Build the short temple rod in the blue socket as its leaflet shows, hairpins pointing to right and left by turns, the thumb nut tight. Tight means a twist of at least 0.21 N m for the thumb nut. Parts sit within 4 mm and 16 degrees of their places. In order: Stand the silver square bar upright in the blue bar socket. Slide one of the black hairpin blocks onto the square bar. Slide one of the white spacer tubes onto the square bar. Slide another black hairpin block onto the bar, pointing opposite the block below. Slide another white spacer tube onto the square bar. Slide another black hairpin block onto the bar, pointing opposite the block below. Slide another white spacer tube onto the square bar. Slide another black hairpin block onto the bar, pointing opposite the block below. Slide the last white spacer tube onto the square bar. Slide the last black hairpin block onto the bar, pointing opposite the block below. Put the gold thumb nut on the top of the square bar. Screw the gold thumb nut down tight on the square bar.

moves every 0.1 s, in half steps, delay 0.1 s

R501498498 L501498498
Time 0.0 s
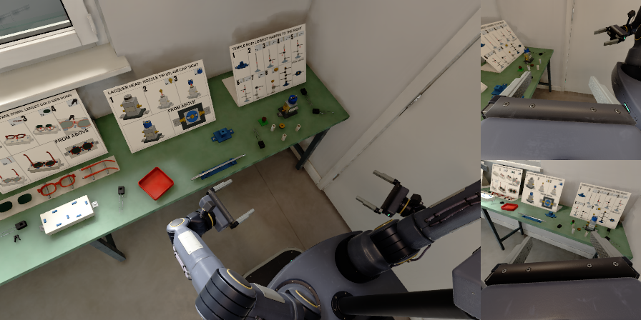C563 R639741349426522563559479578110e680650314 L524731329577524560560504420110e507659250

R501494498e500494500 L501494498
R501480498e502482501 L501480498e500482500
R501466498e502468501 L501466498e500466500
R501462498e504462501 L501462498e500462500
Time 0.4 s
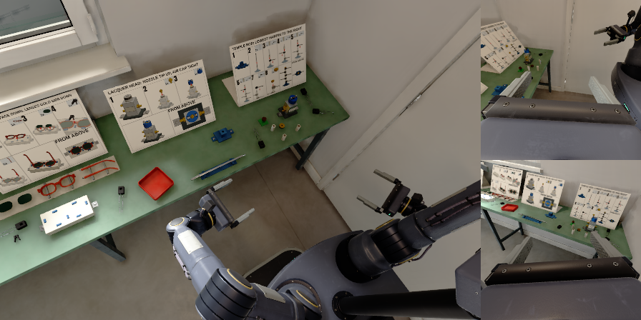C563 R639738349426522563559479578110e679647314 L524727329577524560560504420110e508655250

R501470498e504472501 L501470498e499470502
hold
hold
hold
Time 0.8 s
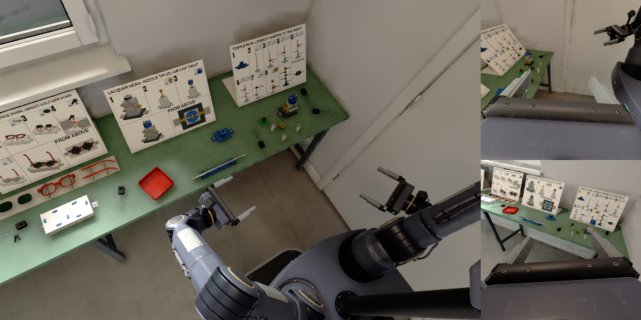C563 R639734349426522563559479578110e680643314 L524724329577524560560504420110e507651250

hold
hold
hold
L500500500497498501500
L500508504495494502500
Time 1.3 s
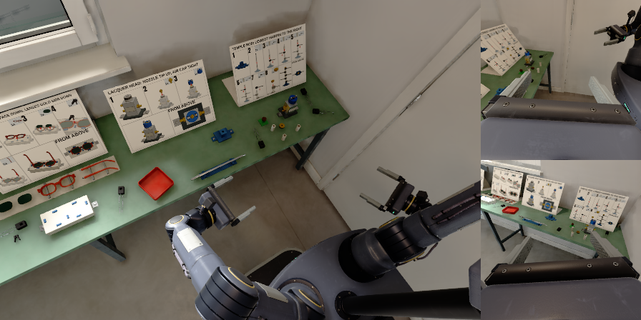C563 R639734349426522563559479578110e680643314 L524724329576524560561504421110e508651250

L499516508490490503500e499500493
L497524512484486502500e496502488
L495532513479480504500e499500487
L491540516474474505500e502496486
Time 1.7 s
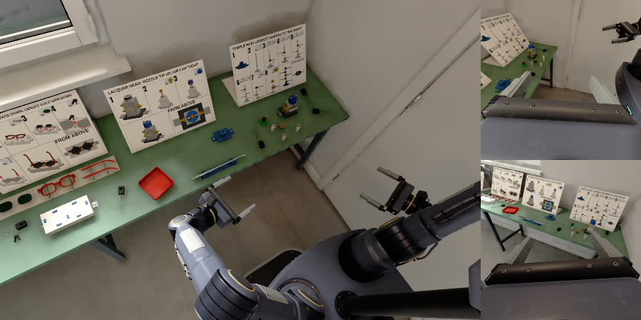C563 R639734349426522563559479578110e680643314 L523729332570532564568497427110e507651249

L487544516472468506500e500496483
L482548512469462507500e502496479
L477548508468458509500e505494478
L470546505468454509500e505496478
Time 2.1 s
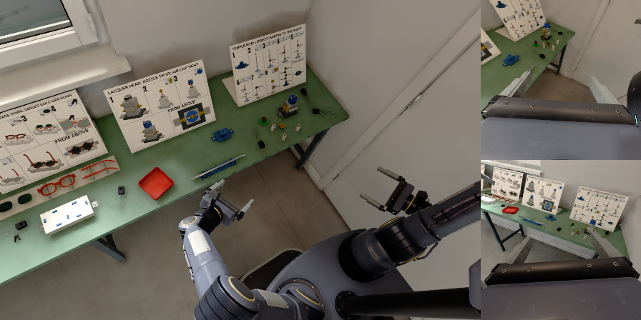C563 R639734349426522563559479578110e680643314 L520739335551550571585487449110e507650245

L466542499470454510500e505496478
L462538493472452510500e506496479
L460534488474450511500e506496479
L457526483478450511500e507496481
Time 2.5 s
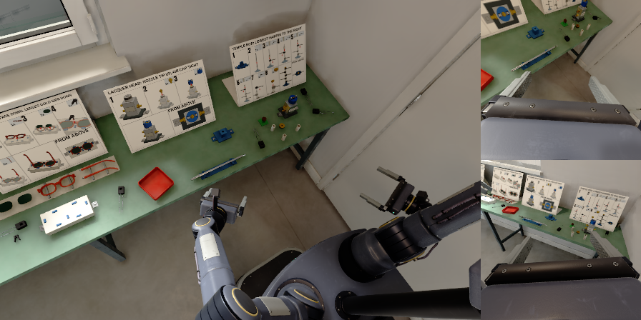C563 R639734349426522563559479578110e680643314 L512747334523566571597486482110e508650241

L457518478484450513500e507494481
L460510475488456513500
L463506474491460511500e506496485
L467502476494466510500e504498489
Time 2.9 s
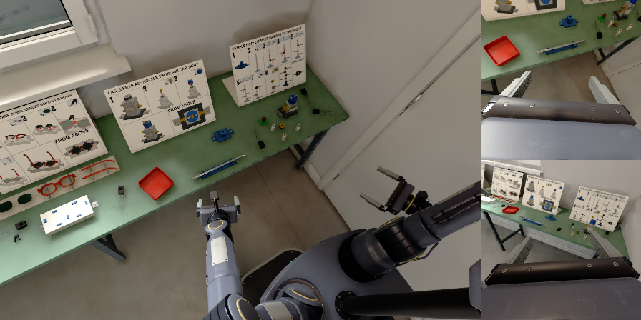C563 R639734349426522563559479578110e680643314 L504750330495574567599493515110e509649237

L471496480496470511500e506498491
L480496481497476507500e505498493
L486496486498484506500
L492498493
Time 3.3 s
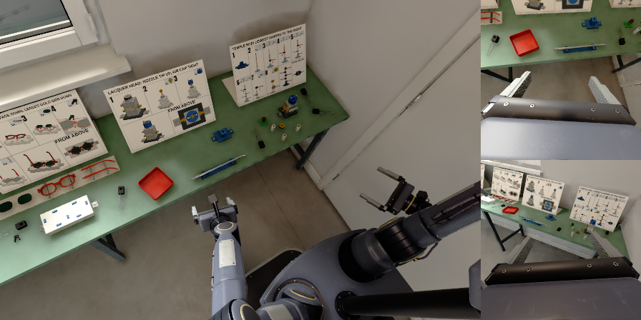C563 R639734349426522563559479578110e680643314 L499749326479574563595499533110e511648236

L497500497499498502500
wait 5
L501498498
hold
hold
hold
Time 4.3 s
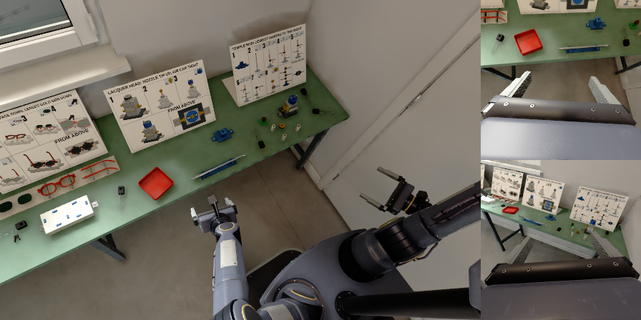C563 R639734349426522563559479578110e680643314 L498749326478575563594500533110e511648236

L501498498 B501498502
B504492509
B510482520
B516471532
L503500503500500500500 B523461542
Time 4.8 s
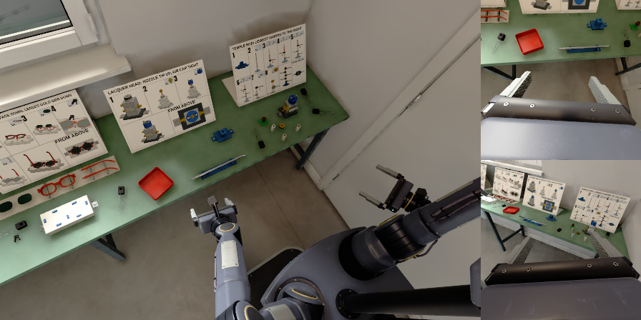C563 R638734354423522560556479580110e680643324 L498749325475574562593500537110e516648237

B527454551
B531448559
B534444563
B536441566
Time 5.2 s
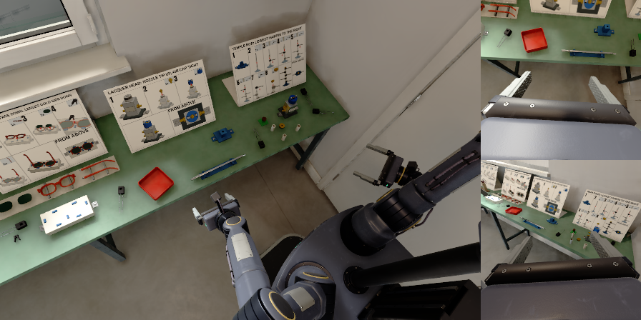C563 R633734377415522548544479587110e679643356 L499749329466574558586500550110e530648243

B536440567
B535442565
B532448559
B527455551
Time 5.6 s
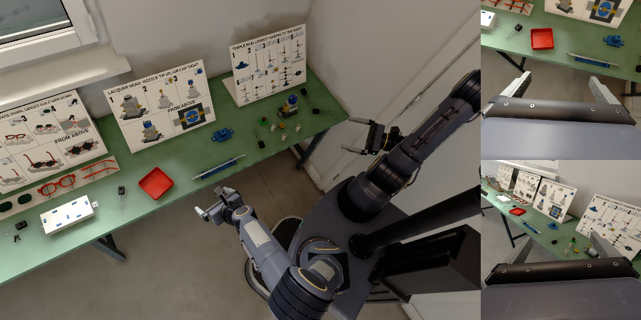C563 R622734406408522531527479594110e671643391 L499749333456574550576500566110e545648254

R500498496 B522462542
B517470533
B510482521
B504492509
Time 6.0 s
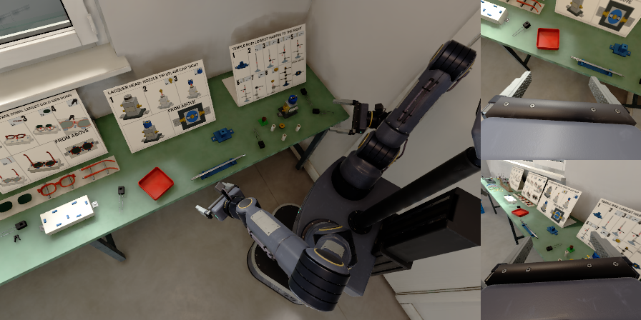C563 R612734421405522521516479597110e664643409 L499749335451575545568500574110e552648260

hold
hold
hold
L501500503500498500495
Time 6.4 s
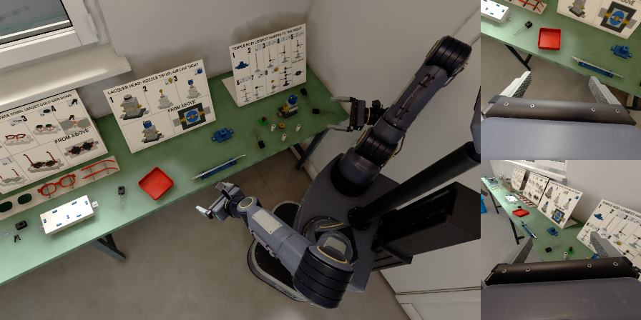C563 R612734421405522520515479597110e664643410 L499749334450574545567500574110e553648261

L502508512500492500500
L503520525501484503487
L503532540500474504500
L505538552500464504482
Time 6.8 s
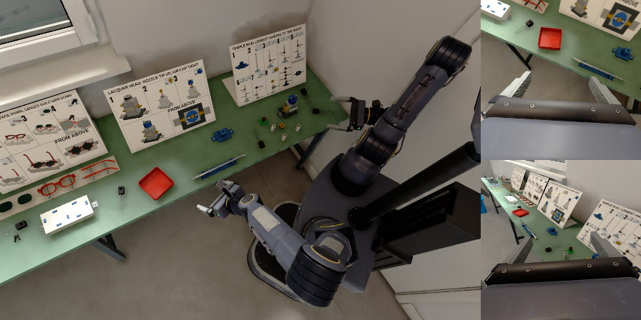C563 R612734421405522520515479597110e664643410 L499752338446574541561501579099e543654262

L507542559500460504500
L506544561500460504491
L505544556500462504500
L507544557501460507491
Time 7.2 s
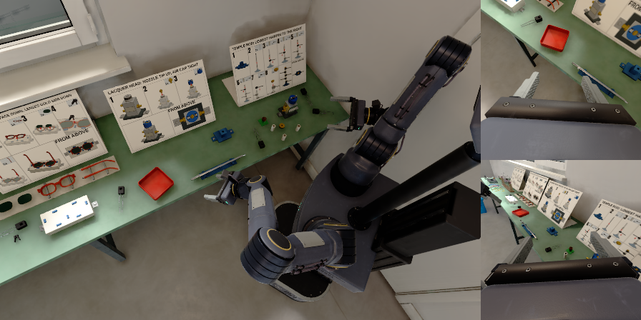C563 R612734421405522520515479597110e664643410 L500761350436572525537502593079e524669280

L509544558501460507500
L509544558500460506491
L508542555500460504500
L509544558500460504491
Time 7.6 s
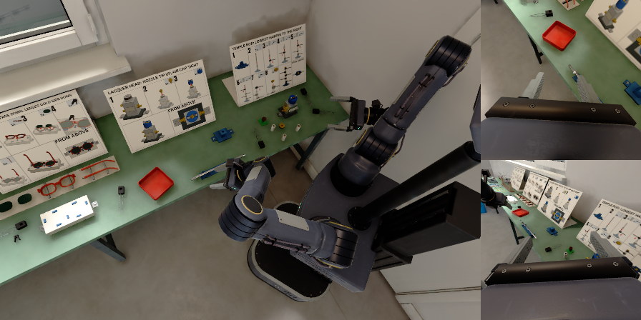C563 R612734421405522520515479597110e664643410 L501770362428569506510502599061e517683305

L511544558500460504500
L512544556500460504491
L510544556502462505500
L511544554502462505492
